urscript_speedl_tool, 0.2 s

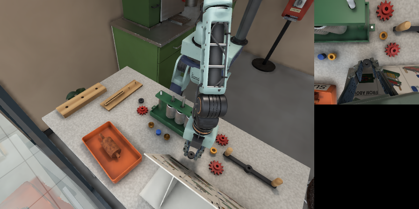R 151 614 295, 0 100 -1, 91 0 -42, 28. Base. Camera 671, 2 75 67, 100 -2 0

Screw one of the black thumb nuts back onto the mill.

speedl(in_tool([0.040, 0.005, -0.199, 0.02, -0.01, -1.88]), a=5)
rq_move(255)
set_base([0.000, 0.000, 0.00])
